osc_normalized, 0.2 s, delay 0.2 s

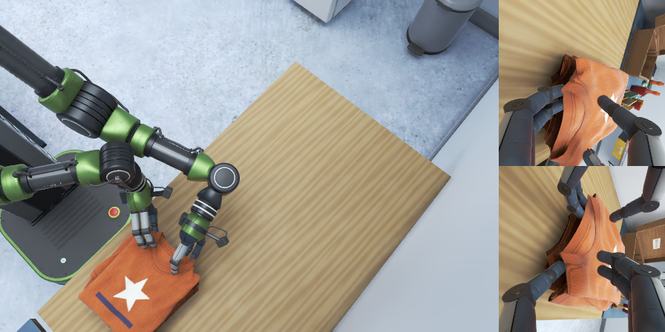R 527 187 94, 65 -45 -61, 40 -48 78, 43, tips 0 -31 146, 12 29 146, -12 29 147. L 631 195 93, 17 -69 -70, 12 -69 71, 43, tips 0 31 145, 12 -29 147, -12 -29 146. Base. Camera 830 215 1102, -23 26 -94, 74 67 1

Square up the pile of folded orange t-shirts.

[-0.010, 0.065, -0.007, 0.156, 0.002, -0.001, -0.35, 0.000, -0.029, -0.008, 0.000, 0.000, 0.000, 0.000, 0.000, 0.000, -0.005, 0.082, -0.002, 0.013, 0.006, 0.000, -0.12, 0.000, 0.000, 0.000, 0.000, 0.000, 0.000, 0.000, -0.006, 0.000, 0.000, 0.000, 0.000]
